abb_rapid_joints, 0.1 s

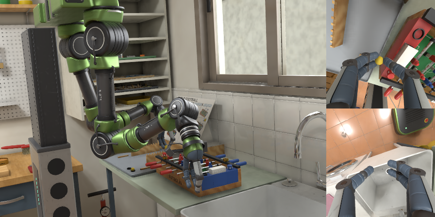R joints 58 -11 128 -27 -87 -141, 217 -535 198, 0 0 -100, 24 97 0, 31, tips 0 -24 145, 12 24 146, -12 24 146. L joints 11 7 97 40 -95 105, 524 239 128, 0 0 -100, 34 -94 0, 10, tips 0 13 144, 12 -13 146, -12 -15 147. Torso joints 790. Base. Camera -342 -1465 589, 45 88 -13, 89 -46 -7
T_ROB_R: MoveAbsJ [58.2,-10.8,128.3,-27.2,-87.2,-140.6], vmax, fine, tool0;
T_ROB_R: g_MoveTo 31.1;
T_ROB_R: Set_thumb [0.0,-24.5,145.1];
T_ROB_R: Set_index [11.5,23.9,146.3];
T_ROB_R: Set_middle [-11.5,23.7,146.3];
T_ROB_L: MoveAbsJ [11.3,7.5,96.7,39.6,-95.4,105.5], vmax, fine, tool0;
T_ROB_L: g_MoveTo 9.8;
T_ROB_L: Set_thumb [0.0,13.0,144.2];
T_ROB_L: Set_index [11.5,-12.8,146.1];
T_ROB_L: Set_middle [-11.5,-14.9,146.6];
Set_torso [789.7];
Set_base [0.0,0.0,0.0];

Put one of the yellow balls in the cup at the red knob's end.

T_ROB_R: MoveAbsJ [58.3,-10.8,128.3,-27.2,-87.2,-140.6], vmax, fine, tool0;
T_ROB_R: g_MoveTo 31.5;
T_ROB_R: Set_thumb [0.0,-24.7,145.2];
T_ROB_R: Set_index [11.5,24.2,146.2];
T_ROB_R: Set_middle [-11.5,23.1,146.6];
T_ROB_L: MoveAbsJ [5.9,15.2,88.7,39.2,-93.4,107.2], vmax, fine, tool0;
T_ROB_L: g_MoveTo 0.0;
T_ROB_L: Set_thumb [0.0,4.0,140.6];
T_ROB_L: Set_index [11.5,-5.0,143.4];
T_ROB_L: Set_middle [-11.5,-5.7,143.2];
Set_base [0.1,-0.1,0.0];
